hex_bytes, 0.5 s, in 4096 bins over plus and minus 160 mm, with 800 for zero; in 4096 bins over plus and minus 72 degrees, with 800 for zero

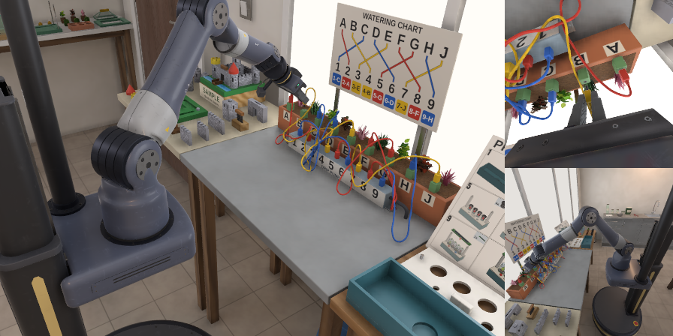R 175 558 1337, 58 73 37, -53 0 85, 12. Base. Camera 1532, 1 53 85, 100 -1 0

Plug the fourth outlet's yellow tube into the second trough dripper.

82E7F2830800800800FFF800800800
